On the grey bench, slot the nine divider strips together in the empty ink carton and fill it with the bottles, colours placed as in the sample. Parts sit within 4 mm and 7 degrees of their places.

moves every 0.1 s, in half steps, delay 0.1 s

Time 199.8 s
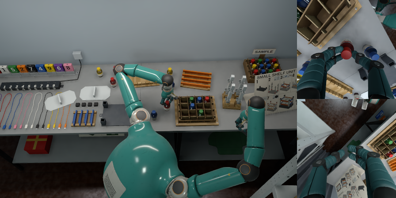C555 R614808413500600500430500572008t500487645i512511646m488512646e596778346 L517854490500600500428500430018t500519645i512484646m488485646e447801516

L579444482e607498525
L597470479
L603488477
L605500477
L605502477
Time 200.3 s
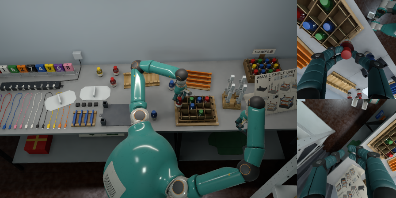C555 R614808413500600500430500572008t500487645i512511646m488512646e596778346 L538840485500600500428500430017t500519645i512484647m488485647e476801521

L605500477e605502479
L603500477e599498471
L603500477e591500466
L599502479e585502462
L591502480e577504460
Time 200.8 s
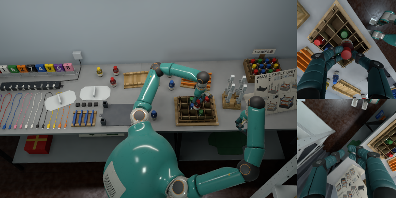C555 R614808413500600500430500572008t500487645i512511646m488512646e596778346 L568840479500600499428499430017t500519645i512484647m488485647e506803514

L572504484e559504466
L548508489e535502477
L524508495
L508504500
hold
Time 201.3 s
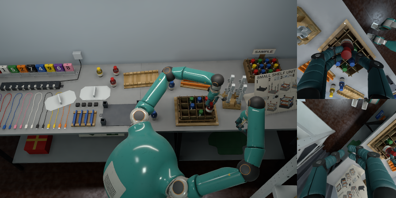C555 R614809412500600500430500572008t500487645i512511646m488512646e596778346 L585842475500600499428499430017t500519645i512484647m488485647e520803506

L500498500500500498500
hold
hold
hold
hold
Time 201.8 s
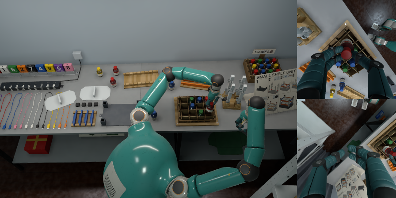C555 R614808413500600500430500572008t500487645i512511646m488512646e596778346 L585842475501600499428500430017t500519645i512484647m488485647e520803507

L498516500500500498500
L498530502
L498528502500500498500
L500522500
L500520500
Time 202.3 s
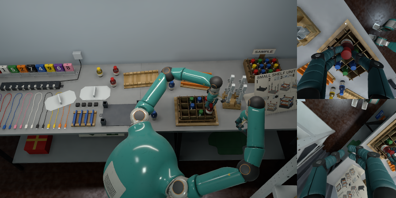C555 R614808413500600500430500572008t500487645i512511646m488512646e596778346 L585847475502600499428501430017t500519645i512484647m488485647e519806508

L500522500
L500528500
L500534500
L500538500
L500540500
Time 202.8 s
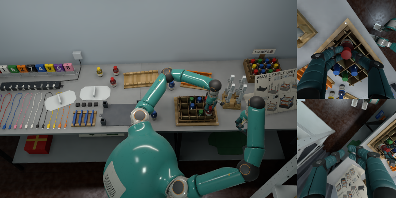C555 R614808413500600500430500572008t500487645i512511646m488512646e596778346 L585855475502600499428501430017t500519645i512484647m488485647e519809509

L498536500
L500530500
L500524500
L500518498
L500510500
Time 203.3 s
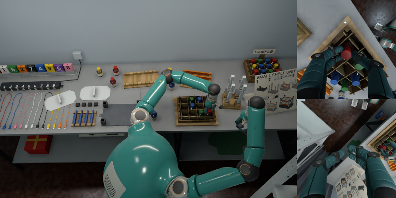C555 R614808413500600500430500572008t500487645i512511646m488512646e596778346 L585864475502600499428501430017t500519645i512484647m488485647e518814510

hold
L500502500
hold
hold
L500500500i500510496
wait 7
Lt500493498i500507498m500505499
Lt500498499i500502499m500501499
Lt500501500i500499500m500499500
Lt500502500i500498500m500498500
Lt500503500i500497500m500496500
Lt500504500i500495500m500494500
Lt500508500i500491500m500490500
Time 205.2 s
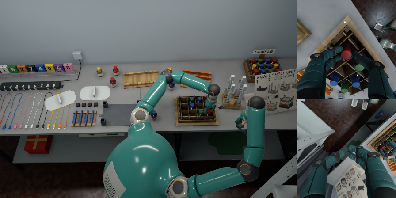C555 R614808413500600500430500572008t500487645i512511646m488512646e596778346 L585865475502600499428501430022t500522646i512482647m488483647e518814510

Lt500505500i500493500m500492500
Lm500495500
hold
L498496502
L494478508
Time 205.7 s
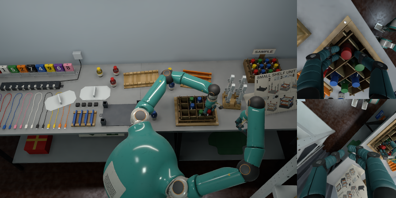C555 R614808413500600500430500572008t500487645i512511646m488512646e596778346 L585865475502600499428501430036t500528646i512475647m488474647e518814510

L486464518
L463466541
L442474564
L432484578498500502500
L428494582
